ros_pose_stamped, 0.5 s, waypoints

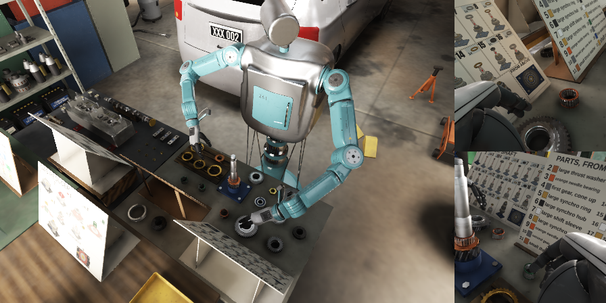R 400 -200 133, -13 49 -86, 97 25 0, 50, tips 15 2 124, 15 91 125, 6 44 75. L 556 164 67, -19 -39 -90, -86 51 -4, 96, tips 15 12 123, 24 -105 125, 6 -106 125. Base. Camera 1062 423 1105, -54 -40 -74, -56 83 -4
right_pose: {position: {x: 0.3996, y: -0.2004, z: 0.1325}, orientation: {x: -0.591, y: -0.763, z: -0.160, w: 0.206}}
right_gripper: {position: 0.0498}
right_thumb: {thumb_x: 0.0154, thumb_y: 0.0025, thumb_z: 0.1245}
right_index: {index_x: 0.0151, index_y: 0.0907, index_z: 0.1252}
right_middle: {middle_x: 0.0062, middle_y: 0.0438, middle_z: 0.0745}
left_pose: {position: {x: 0.5561, y: 0.1641, z: 0.0672}, orientation: {x: 0.478, y: -0.849, z: 0.128, w: 0.186}}
left_gripper: {position: 0.0960}
left_thumb: {thumb_x: 0.0149, thumb_y: 0.0123, thumb_z: 0.1228}
left_index: {index_x: 0.0238, index_y: -0.1046, index_z: 0.1247}
left_middle: {middle_x: 0.0064, middle_y: -0.1063, middle_z: 0.1252}
base: {forward: 0.0000, left: 0.0000, turn_left: 0.000}

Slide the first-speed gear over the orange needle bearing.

right_gripper: {position: 0.0497}
right_thumb: {thumb_x: 0.0153, thumb_y: 0.0026, thumb_z: 0.1245}
right_index: {index_x: 0.0151, index_y: 0.0909, index_z: 0.1252}
right_middle: {middle_x: 0.0062, middle_y: 0.0438, middle_z: 0.0746}
left_pose: {position: {x: 0.5785, y: 0.1420, z: 0.0339}, orientation: {x: 0.478, y: -0.849, z: 0.128, w: 0.188}}
left_thumb: {thumb_x: 0.0149, thumb_y: 0.0126, thumb_z: 0.1234}
left_index: {index_x: 0.0243, index_y: -0.1062, index_z: 0.1245}
left_middle: {middle_x: 0.0068, middle_y: -0.1060, middle_z: 0.1258}
